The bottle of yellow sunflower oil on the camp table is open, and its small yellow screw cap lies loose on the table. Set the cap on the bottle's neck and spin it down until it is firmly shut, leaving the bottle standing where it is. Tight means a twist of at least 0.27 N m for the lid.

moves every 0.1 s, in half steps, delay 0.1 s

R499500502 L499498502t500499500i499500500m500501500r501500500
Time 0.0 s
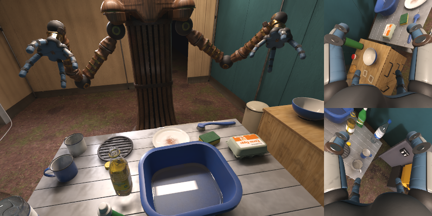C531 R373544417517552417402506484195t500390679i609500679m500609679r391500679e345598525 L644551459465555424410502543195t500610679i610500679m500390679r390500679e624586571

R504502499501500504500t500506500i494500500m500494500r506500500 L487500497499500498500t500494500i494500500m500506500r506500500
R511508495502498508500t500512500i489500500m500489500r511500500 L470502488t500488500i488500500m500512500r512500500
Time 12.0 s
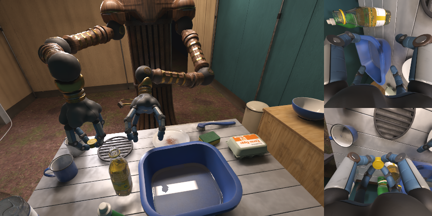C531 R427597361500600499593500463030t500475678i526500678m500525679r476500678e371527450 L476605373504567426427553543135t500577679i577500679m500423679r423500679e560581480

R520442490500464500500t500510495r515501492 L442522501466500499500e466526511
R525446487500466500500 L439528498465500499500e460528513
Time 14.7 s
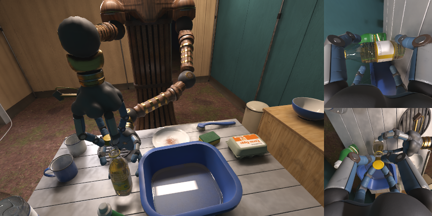C531 R453579342500600500574500567030t500475678i526500678m501525678r476500678e413513439 L454624350506519402429569509129t500574679i574500679m500426679r426500679e531584480

R502502506498446501500 L502500485t500496500i495500500m500505500r505500500
R504504507498444501500 Lt500495500i495500500m500505500r505500500
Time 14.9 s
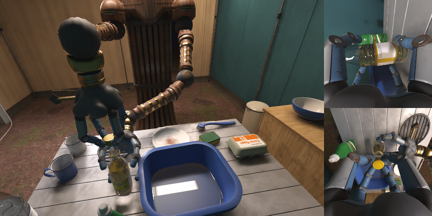C531 R453579342500600500560500580030t500475678i526500678m501525678r476500678e413513439 L454624346505519402428569509124t500572679i572500679m500428679r429500679e529582479

R502504506500446500500 Lt500495500i495500500m500505500r505500500
R502504506500448500500e525500499 L501498502t500495500i495500500m500505500r505500500e493498498
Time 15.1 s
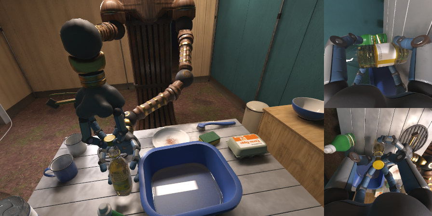C531 R454580343500600500541500591030t500475678i526500678m501525678r476500678e412514439 L454624345505519402428569509118t500569679i569500679m500432679r432500679e528582478

R502504506500452500500 Lt500495500i495500500m500505500r505500500
R502502506500458500500 Lt500495500i495500500m500505500r505500500
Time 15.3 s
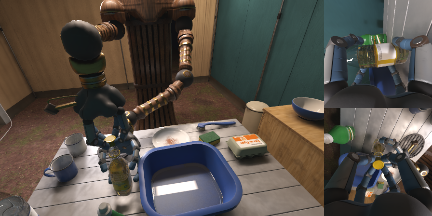C531 R454581343500600500522500597030t500475678i526500678m501525678r476500678e413514439 L454624345505519402428569510112t500566679i566500679m500434679r434500679e528582478

R502500506500464500500 Lt500495500i495500500m500505500r505500500
R502500506500468500500 Lt500494500i495500500m500505500r505500500
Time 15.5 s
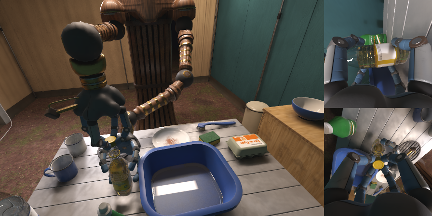C531 R454581343500600500506500600030t500475678i526500678m501525678r476500678e412514439 L454624345505519402428569510106t500563679i563500679m500437679r437500679e528582478

R502500506500472500500 Lt500494500i495500500m500505500r505500500
R502500506500478500500 Lt500494500i495500500m500505500r505500500
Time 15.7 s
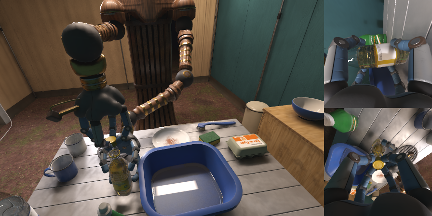C531 R454581343500600500493500600030t500475678i526500678m501525678r476500678e413514439 L454624345505519402428569510100t500560679i560500679m500440679r440500679e528582478

R502500506498486501500 Lt500494500i495500500m500505500r505500500
Lt500499500i499500500m500505500r501500500
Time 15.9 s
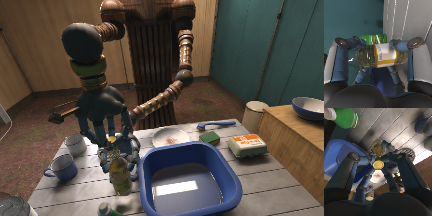C531 R454582343500600500484500599030t500475678i526500678m501525678r476500678e413514439 L454624345505519402428569510094t500556679i558500679m500443679r443500679e528582478

Rt501513494i479500489m499480489r518500491 Lt500496499i494500499m500505499r505500499
R502498506500500500500 Lt500490497i486500497m500513497r513500497
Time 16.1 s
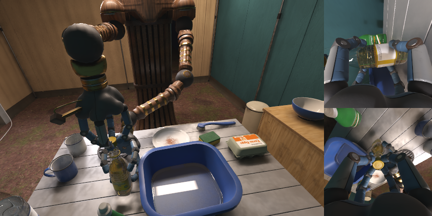C531 R454582343500600500482500598030t500475678i526500678m501525678r476500678e412515440 L454624345505519402428569510092t500555680i557500679m500444679r443500679e528582478

Lt500484495i479500494m500520494r521500494
Lt500485495i479499494m501521494r521501494
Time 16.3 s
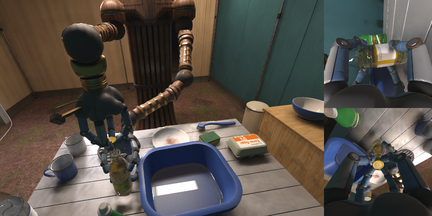C531 R454582343500600500482500598030t500475678i525500678m500525678r476500678e412515440 L454624345505519402428569510089t500554679i555501679m500445679r445499679e528582478

Li482498495
Li484497495m503517495r517503495
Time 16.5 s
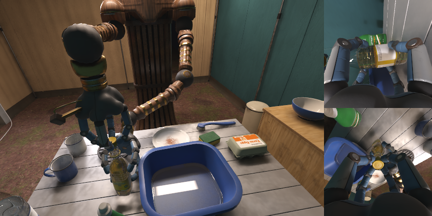C531 R454582343500600500482500598030t500475679i525500678m500525678r476499678e412515440 L454625345505519402428569510084t500551678i551502678m498448678r448498678e528582478

hold
Li485496495r516504495
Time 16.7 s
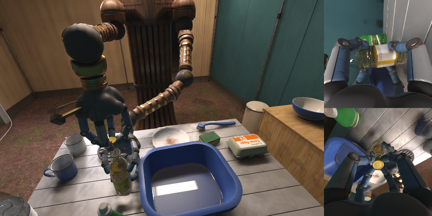C531 R454582343500600500482500598030t500475679i525500678m500525678r476499678e412515440 L454625345505519402428569510082t500551678i551502678m498449678r449498678e528582478

hold
hold
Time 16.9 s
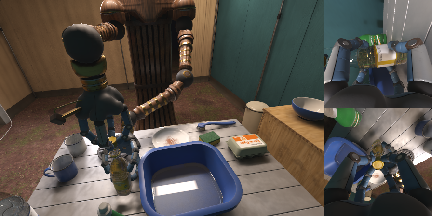C531 R454582343500600500482500598030t500475679i525500678m500525678r476499678e412515440 L454624345505519402428569510082t500551678i550502678m499449678r449499678e528582478

hold
hold
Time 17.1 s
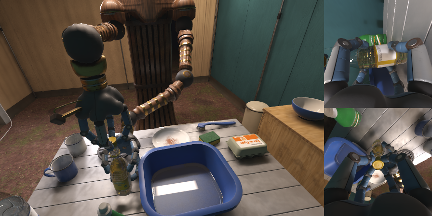C531 R454582343500600500482500598030t500475679i525500678m500525678r476499678e412515440 L454624345505519402428569510082t500551678i550501678m499449678r449499677e528582478

R502498508
Li485495496m504516496r516505496
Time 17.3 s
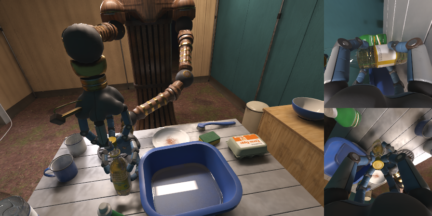C531 R454582343500600500482500598030t500475679i525500678m500525678r476499678e412515440 L454624345505519402429569510082t500551678i550501678m499449678r449499677e528582478

hold
hold
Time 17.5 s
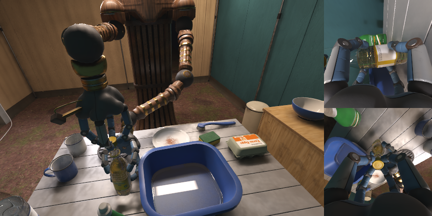C531 R454582343500600500482500598030t500475679i525500678m500525678r476499678e411515440 L454624345505519402428569510082t500551678i550501678m499449678r449499677e528582478

R502498506t501514493i480499489m500481490r518501490
R505502509
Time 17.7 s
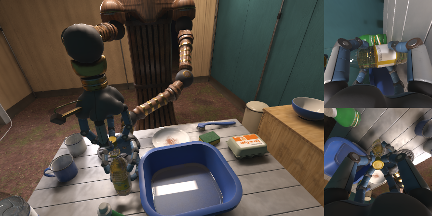C531 R454582343500600500482500598030t500475679i525500678m500525678r476499678e411515440 L454624345505519402428569510082t500551678i550501678m499450678r449499678e528582478

R505508509
R503508510
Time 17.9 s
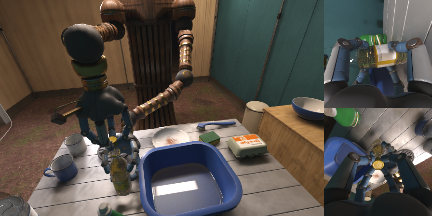C531 R454582344500600500482500598030t500475678i525500678m500525678r476499678e411515440 L454624345505519402428569510082t500551678i550501678m499450678r449499678e528582478

R502508508 Lt500488497i485495495r516506495
R502508506
